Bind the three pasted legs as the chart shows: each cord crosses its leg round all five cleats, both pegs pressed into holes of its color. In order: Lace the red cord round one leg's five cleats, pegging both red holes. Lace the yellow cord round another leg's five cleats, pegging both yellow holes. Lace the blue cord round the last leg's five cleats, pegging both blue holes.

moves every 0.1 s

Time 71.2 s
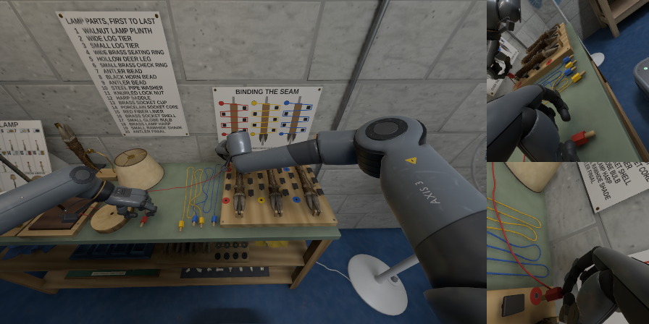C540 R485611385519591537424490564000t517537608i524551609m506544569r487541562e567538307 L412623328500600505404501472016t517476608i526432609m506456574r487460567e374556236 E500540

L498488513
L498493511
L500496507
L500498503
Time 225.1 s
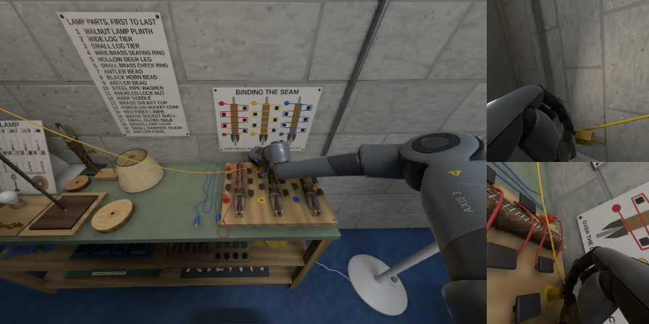C539 R519622390519590538424489564000t516539607i524549606m506544569r487541561e588542301 L329433304420520557471570434000t517461608i524450609m506456569r487459561e380522243 E500540

hold
R501512498 L500500501
hold
hold
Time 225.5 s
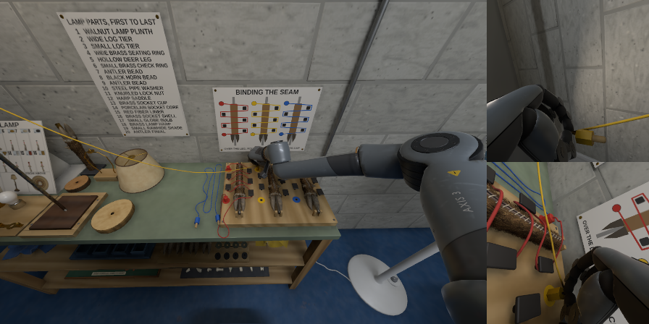C539 R518622390519590538424489564000t516538607i524549606m506544569r487541561e587542301 L328433304420520557471570434000t517461608i524450609m506456569r487459561e380522243 E500540

hold
hold
R501506498t501501499i500501502e499498500
R500500499t501495500i501508503m500500502r500499502e498493500
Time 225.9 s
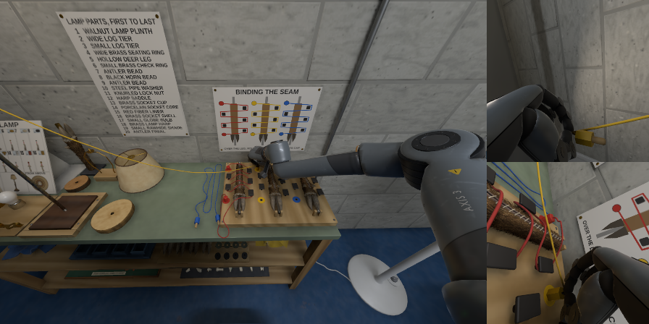C539 R518622389519591537424490564000t516538607i524550606m506544569r487541562e587541301 L328433304420520556471570434000t517461608i524450609m506456569r487459561e380522243 E500540

R500499500t501489501i501515503m500500505r500499504e499496500
R500500500t500487502i501516502m500500505r500499505e500499500
Ri501514501
R500500500t500495500i501506500
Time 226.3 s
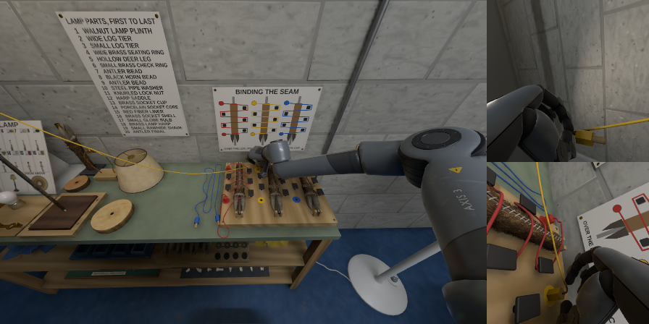C540 R518622389520591537424490564013t517526609i526567609m506544574r487540567e587540301 L329433304420520556471570434000t517461608i524450609m506456569r487459561e380522242 E500540

R500495500499501501500t500499499
R500489500498502502500i500499500 L500500500
R500482499496504504500 L497498494501499500500
R496478497494505505500 L494495487502498501500
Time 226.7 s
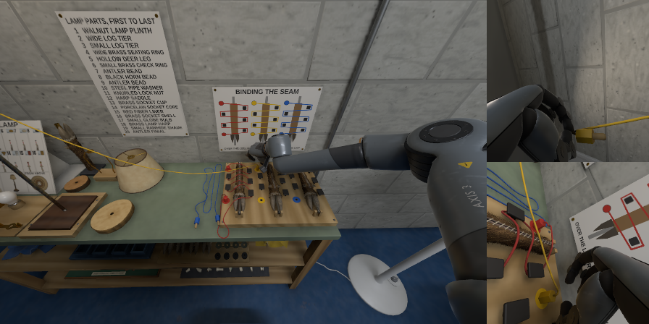C540 R518616389517593532427490568013t517526608i526567609m506544575r487540567e586536300 L328432302420520556472570435000t517461608i524450609m506456569r487459561e380522242 E500540

R487478492493507505500 L490492480502496501500
R478479487492509506500e486476500 L487490475503495501500
R471482483491509507500e485480501 L486489472504495501500
R469484482491509507500 L486490473504495501500
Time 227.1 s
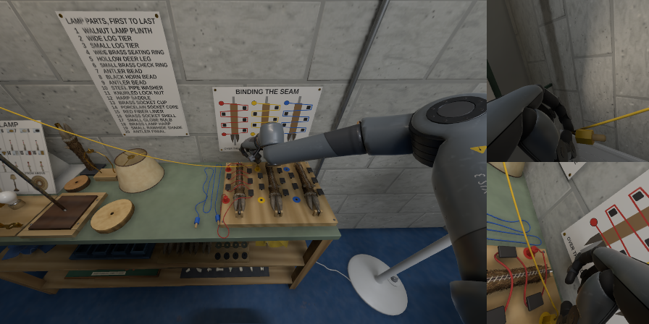C540 R508608383512598518437493577013t517526608i526567609m506544575r487540567e582527300 L322428292416516551475573436000t517461608i524450609m506456569r487459561e381521238 E500540

R468485482490509507500 L490492478503496501500e501497496
R468485482491509507500 L493494484502497501500e501498503
R470488482491509507500 Le501500505
R472493483492508507500
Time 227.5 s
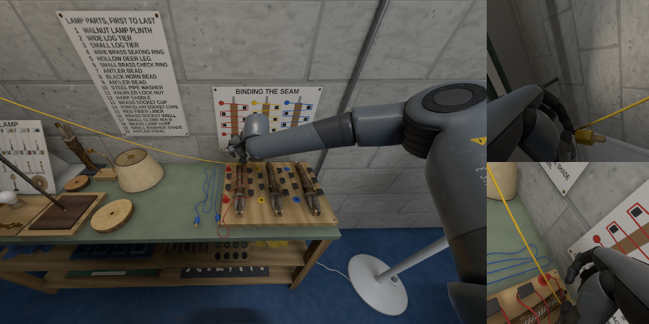C540 R494602374503600504449498586013t517526608i526567609m506544575r487540567e576523301 L319426286414514549477574437000t517461608i524450609m506456569r487459561e381519238 E500540

R482505489495505505500
R492515495497502502500 L501499500
R498520499
R500519501e496508504
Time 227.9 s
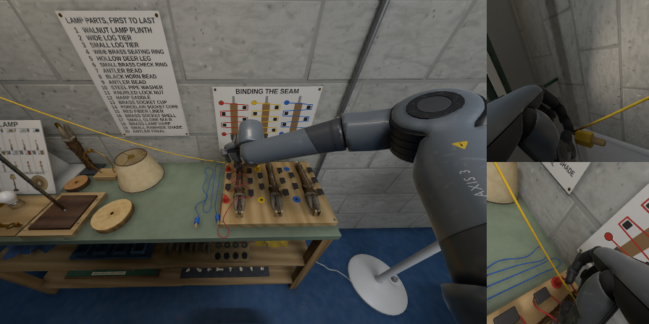C540 R491608372500600500452500588013t517526608i526567609m506544575r487540567e573526303 L320426286414514548477574437000t517461608i524450609m506456569r487459561e381519238 E500540

R500516500
R500512500
R499506500 L500500499
hold
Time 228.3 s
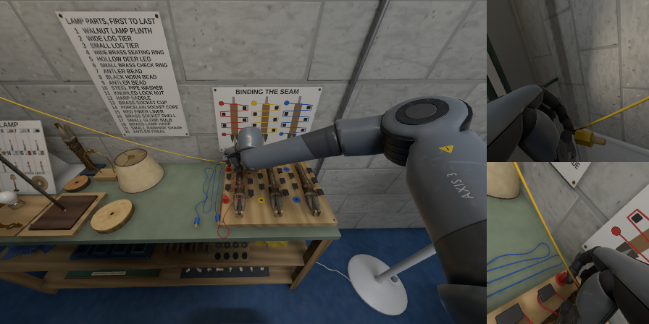C540 R490612372500600500452500587013t517526608i526567609m506544575r487540567e573529304 L319426286414514548477574437000t517461608i524450609m506456569r487459561e381520238 E500540

R500500500
hold
hold
hold
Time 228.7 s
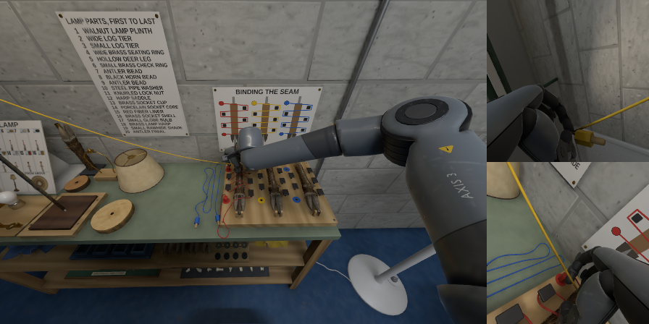C540 R490612372500600500452500587013t517526608i526567609m506544575r487540567e573529304 L319426286414514548477574437000t517461608i524450609m506456569r487459561e381520238 E500540

hold
hold
hold
hold
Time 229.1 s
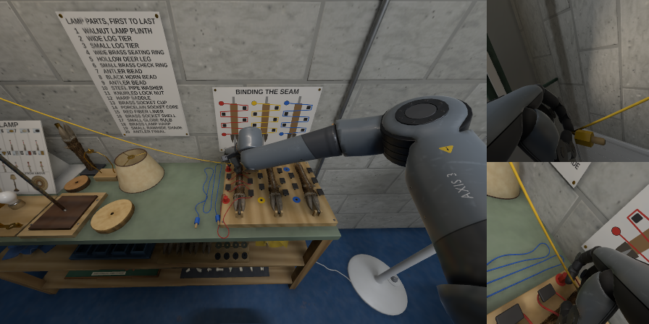C540 R490612372500600500452500587013t517526608i526567609m506544575r487540567e573529304 L319426286414514548477574437000t517461608i524450609m506456569r487459561e381520238 E500540

hold
hold
hold
hold
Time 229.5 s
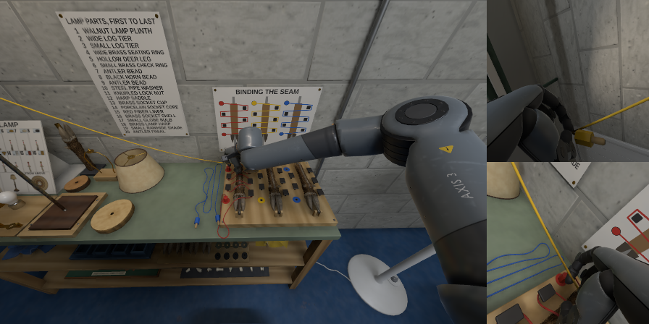C540 R490612372500600500452500587013t517526608i526567609m506544575r487540567e573529304 L319426286414514548477574437000t517461608i524450609m506456569r487459561e381520238 E500540

Rt501502500i500497500 Lt501495498
Rt500505500i499495500 Lt501493497i499507496m500500498r500500499
Lt501492496i499507495m500500497r500499498
Ri500495500 Lr500499497
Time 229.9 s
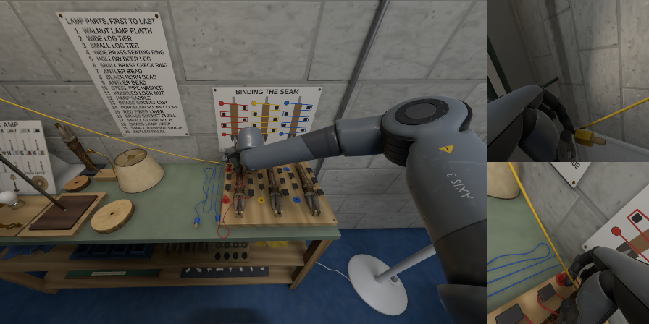C540 R490612372500600500452500587008t517529608i525563609m506544575r487540567e573529304 L319426286414514548477574437000t517460608i524450609m506456568r487459560e381520238 E500540

Ri499495500 Lm500500497
Rt500501500i499495500 Lr500499498
Rt500502500i499495500 Lm500499498r500499498
Rt500503500i499495500 Lm500499498
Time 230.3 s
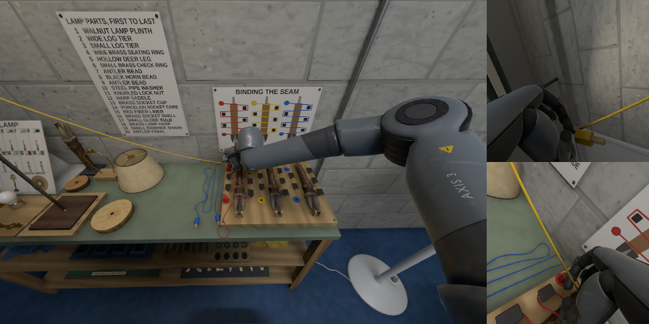C540 R490612372500600500452500587003t517531608i525557609m506544575r487540567e573529304 L319426286414514548477574437000t517460608i524450609m506456565r486457557e381520238 E500540

Rt500504500i499495500
Rt500504500i499495500
Rt500504500
Rt500504500
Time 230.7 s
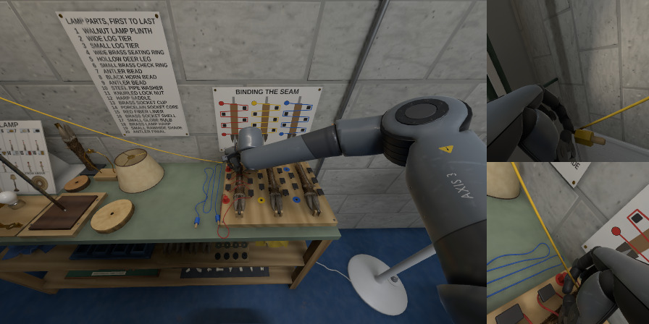C540 R490612372500600500452500587000t517536608i524551609m506544575r487540567e573529304 L319426286414514548477574437000t517460608i524450609m506455563r486457556e381520238 E500540

R501499500t500504500 L501500501
R504496500501500499500t500505500 L505503510499502500500
R508493500502500499500t500505500 L510507520497504499500
R511493501502499499500t501502498i500497498r500500499 L513509526496505499500
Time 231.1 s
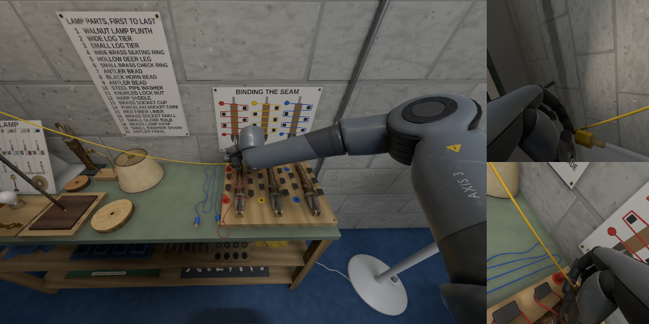C540 R493611372501600502451499587000t517540608i524552610m506544575r487540567e574528303 L322428292416516551475573436000t517460608i524450609m506455563r486457556e381520240 E500540

R512492501502499498500t501504497i499494496m500500497r500500497 L514509527497505499500
R514488501502499497500t501506496i499492495 L514509525497504499500
R518485501503499497500t501506497m500500497r500500497 L513510524496504499500
R519484501503499497500m500500497r500500497 L513511523496505499500
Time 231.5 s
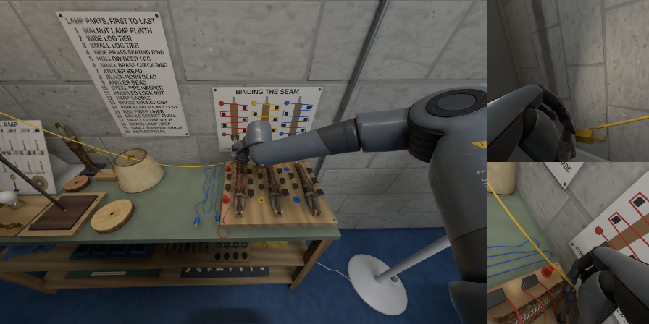C540 R500605373505600506450497586000t516540607i524549608m506544571r487540563e579525301 L328433303419520556471569434000t517460608i524450609m506455563r486457556e381522244 E500540

R519484500503499496500m500500497r500500497e510486491 L514511523497505498500
R519484501503499496500m500500497r500500497e510487491 L514511523497505498500
R519484501503499496500m500500497r500500497e511488490 L514512523496504499500
R520484501504498496500m500500497e512489490 L515512523496504499500
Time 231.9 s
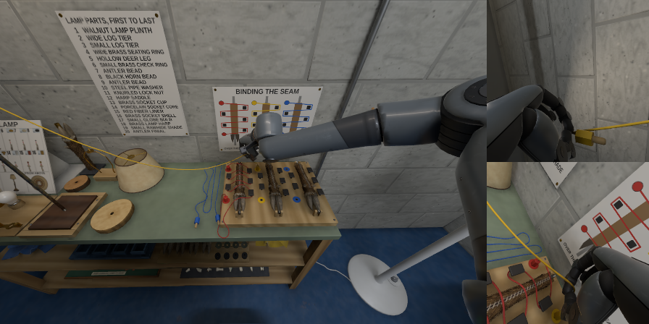C540 R507599373509599510448496586000t516540607i524549608m506544568r487540560e584519297 L334437312423524560469567433000t517460608i524450609m506455563r486457556e380524248 E500540

R520484501504498496500m500500497r500501498 L515512522496505499500
R520484501503499497500m500500497r500501498 L516512521496505499500
R519484502503499497500 L516514522496505498500
R519484501503499496500m500501498r500501499 L516514521496505498500
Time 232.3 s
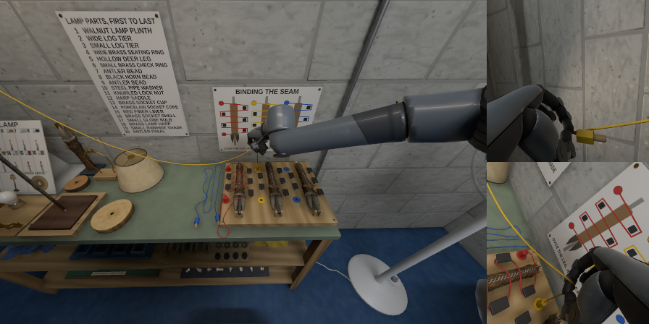C540 R517591375515597517446494584000t516540607i524549608m506544564r487541557e589516292 L341443323429530564465564431000t517460608i524450609m506455563r486457556e380526251 E500540

R520484501503499496500r500501499 L516514521496505499500
R520483501503499497500r500501499 L517514520496504499500
R520484501503499497500r500501499 L518514519497504499500
R520484501503499496500e509491488 L517515519496505498500
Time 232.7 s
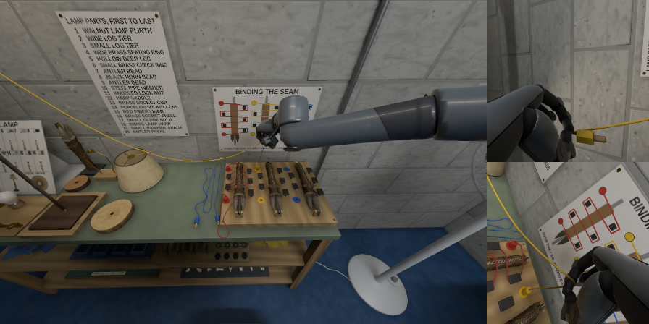C540 R525584375519596522444492583000t516540607i524549608m506545563r486543556e594513287 L349450332433534566461560430000t517460608i524450609m506455563r486457556e380529254 E500540

R519484501504499496500e508491488 L517515519496505498500
R519484501504499496500 L517515518496505499500
R520484501503499496500 L518516518496504499500
R520484501503499497500 L519516517496504498500
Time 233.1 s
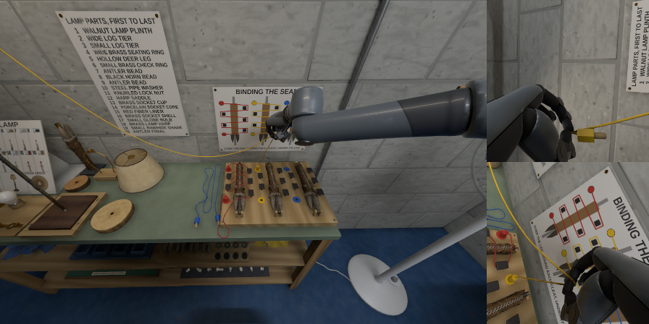C540 R533578376524593527443491581000t516540607i524549608m506545563r486543556e599510282 L355456339438539568458557429000t517460608i524450609m506455563r486457556e381531257 E500540

R521483501504498497500 L519516517496505498500
R527477502505498495500 L518516516496505499500
R533472502506498493500 L518516515496504499500
R531475501505498494500 L514511511497503499500
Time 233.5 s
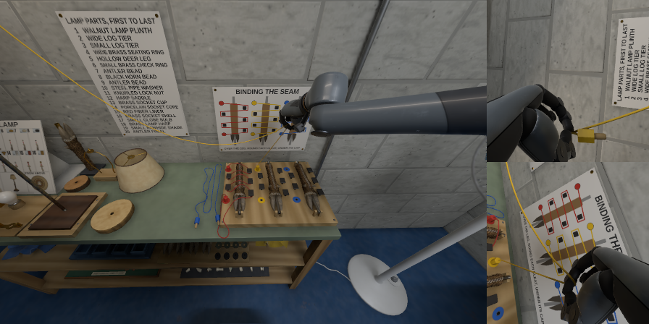C540 R547567377530588536439489578000t516540607i524549608m506545563r486543556e605509275 L364464347444545570455553429000t517460608i524450609m506455563r486457556e381534260 E500540

R523482501503499496500e508496486 L508506506498502499500
R511490501
R502497500501500499500 L500501500
hold
